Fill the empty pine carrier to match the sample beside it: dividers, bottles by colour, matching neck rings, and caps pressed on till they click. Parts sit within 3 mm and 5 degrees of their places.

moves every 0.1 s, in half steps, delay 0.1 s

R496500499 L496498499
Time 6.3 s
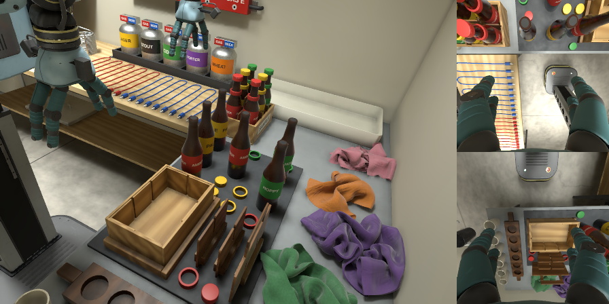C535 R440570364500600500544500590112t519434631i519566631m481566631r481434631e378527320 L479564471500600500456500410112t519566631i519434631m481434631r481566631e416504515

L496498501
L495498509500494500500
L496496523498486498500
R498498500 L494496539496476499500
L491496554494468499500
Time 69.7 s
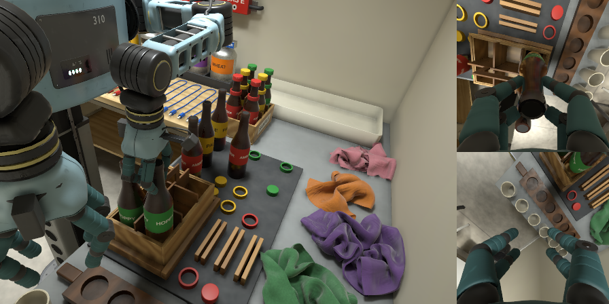C535 R462573299500600500590500543043t519471631i519530631m481530631r481471631e388537295 L473597354498600502476501403023t519519631i519480631m481495626r481505626e496537427

L499520504
hold
L498502502
hold
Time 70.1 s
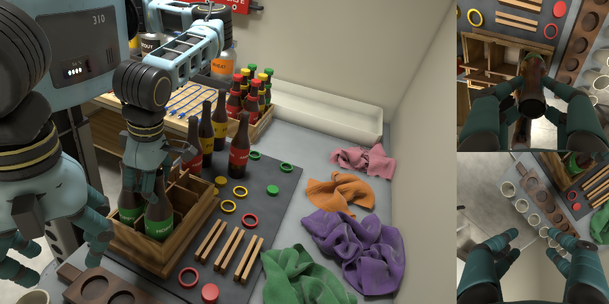C535 R462573299500600500590500543043t519471631i519530631m481530631r481471631e388537295 L473600354499600501476501403023t519519631i519480631m481495626r481505626e496538427

hold
hold
L499498504
L499500504
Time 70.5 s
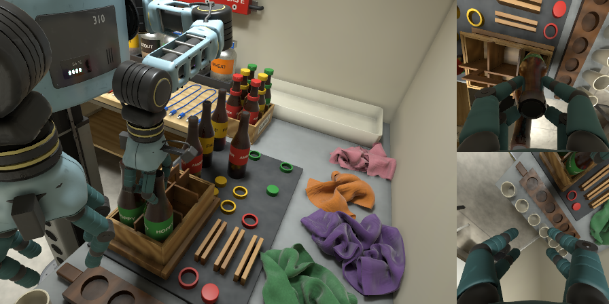C535 R462573299500600500590500543043t519471631i519530631m481530631r481471631e388537295 L473600354499600501476501403023t519519631i519480631m481495626r481505626e496538426

L499504504
L499506504t500485495i500524490m500511495r500489495
Lt500495498i500509497m500504498r500496498
Lt500501500i500499500m500499500r500501500
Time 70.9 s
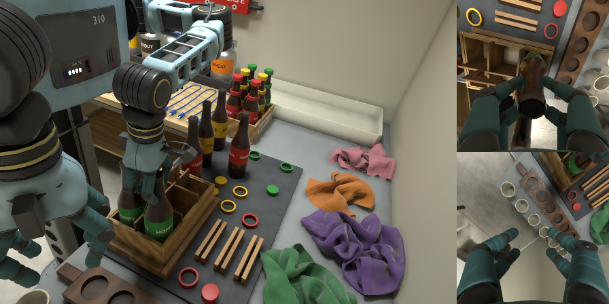C535 R462573299500600500590500543043t519471631i519530631m481530631r481471631e388537295 L473601354499600501476501403023t519519631i519480631m481494627r481506627e496538427

Lt500503500i500497500m500497500r500503500
Lt500505500i500495500m500495500r500505500
Lt500506500i500494500m500487502r500513502
Li500497500m500486503r500514503
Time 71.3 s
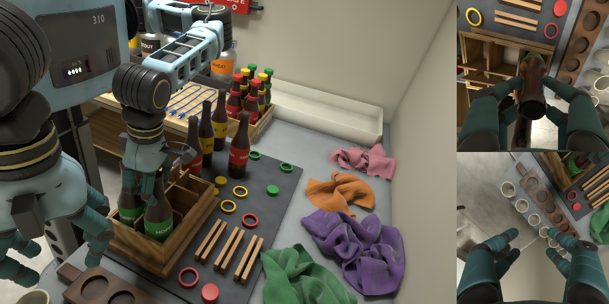C535 R462573299500600500590500543043t519471631i519530631m481530631r481471631e388537295 L473601354499600501476501403031t519524631i519476631m481491627r481509627e496538427

L498500502t500501500i500499500m500487503r500513503
hold
Li500501500m500495502r500505502
hold
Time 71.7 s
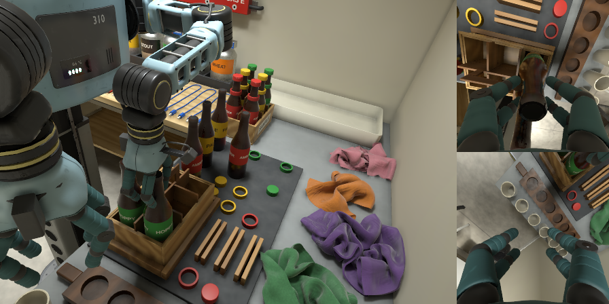C535 R462573299500600500590500543043t519471631i519530631m481530631r481471631e388537295 L473602354499600501476501403036t519526631i519474631m481477630r481523630e496538426

hold
L499476504
L499450504i500499500m500499500r500501500
L499414506
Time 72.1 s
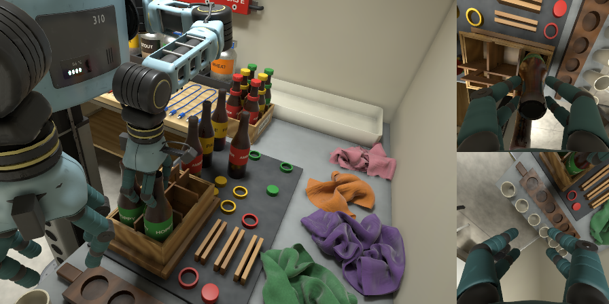C535 R462573299500600500590500543043t519471631i519530631m481530631r481471631e388537295 L473599354499600501476501403035t519526631i519474631m481475631r481525631e496537427

L502390514
L509392541
L518410572502500500500
L528442605
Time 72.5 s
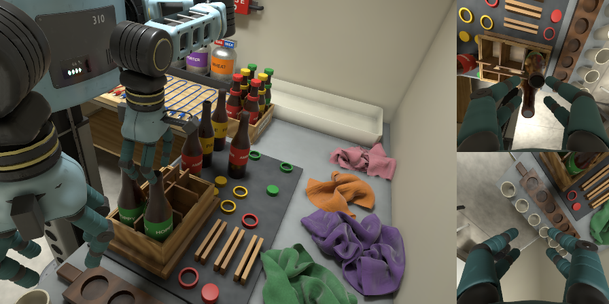C535 R462573299500600500590500543043t519471631i519530631m481530631r481471631e388537295 L474584358499600501476500403036t519526631i519474631m481474631r481526631e498530431

L536470630
L538488644502504500500
L539498650502510502500
L537500652502516502500
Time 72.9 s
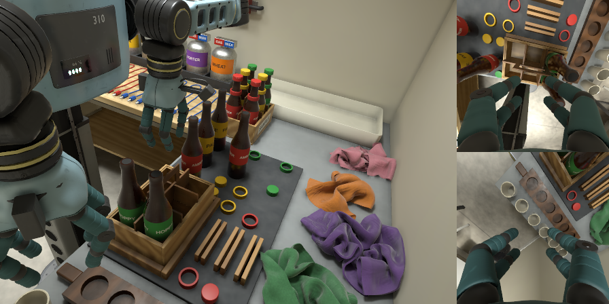C535 R462573299500600500590500543043t519471631i519530631m481530631r481471631e388537295 L480580378499600500475500403036t519526631i519474631m481474631r481526631e507528450

L538502654502522502500
L538504654502524500500
L540504654502526500500
L540504654502526500500
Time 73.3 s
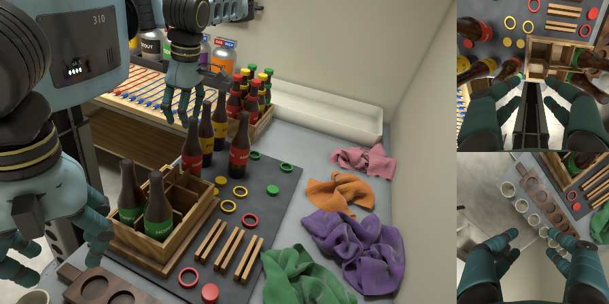C535 R462573299500600500590500543043t519471631i519530631m481530631r481471631e388537295 L486580401499600500464500407036t519526631i519474631m481474631r481526631e511530473

L540504654502528500500e470520663
L538504654502528500500e452520664
L538504654502528500500
L537504652502526500500
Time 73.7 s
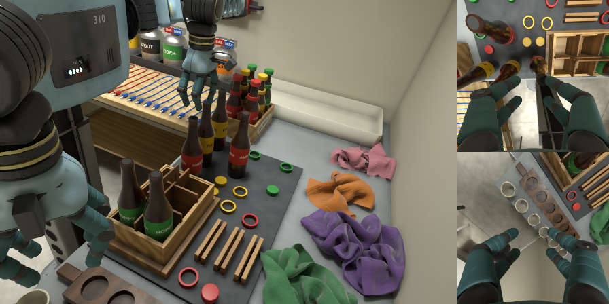C535 R462573299500600500590500543043t519471631i519530631m481530631r481471631e388537295 L492581424500600499451499413036t519526631i519474631m481474631r481526631e505534499

L537504652502526500500
L537504652502526500500
L537504652502526500500
L537504648502526500500
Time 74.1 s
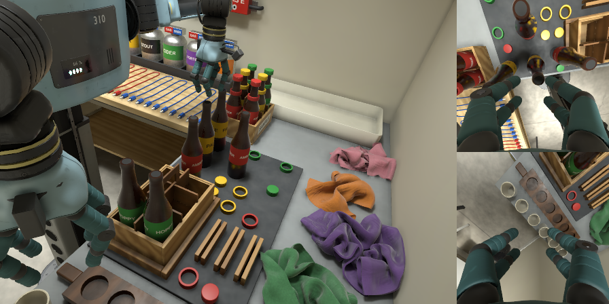C535 R462573299500600500590500543043t519471631i519530631m481530631r481471631e388537295 L499581446500600499439499421036t519526631i519474631m481474631r481526631e488539522

L533508636502524500500
L524516606504520499500
L516522570
L509520539
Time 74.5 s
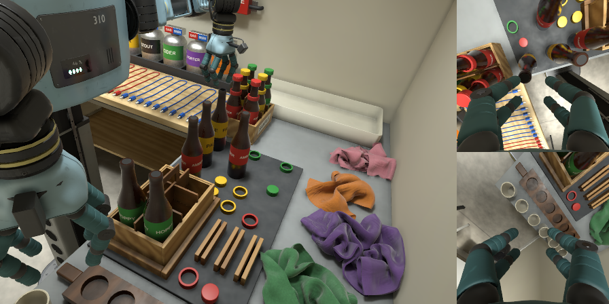C535 R462573299500600500590500543043t519471631i519530631m481530631r481471631e388537295 L503583464500600499431499428036t519526631i519474631m481474631r481526631e472542533

L503512518502504500500
hold
hold
hold
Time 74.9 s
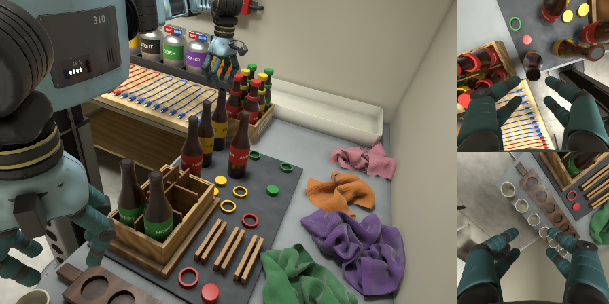C535 R462573299500600500590500543043t519471631i519530631m481530631r481471631e388537295 L504584466500600500429500429036t519526631i519474631m481474631r481526631e470543534

hold
hold
hold
L498500500
hold
L498500498
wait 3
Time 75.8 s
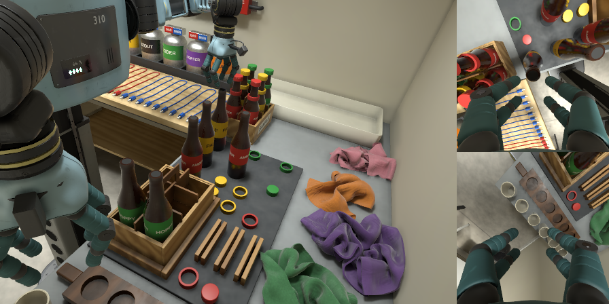C535 R462573299500600500590500543043t519471631i519530631m481530631r481471631e388537295 L504584466500600500429500429036t519526631i519474631m481474631r481526631e470543533

L498508500
L498522500
L498542500
L498560500
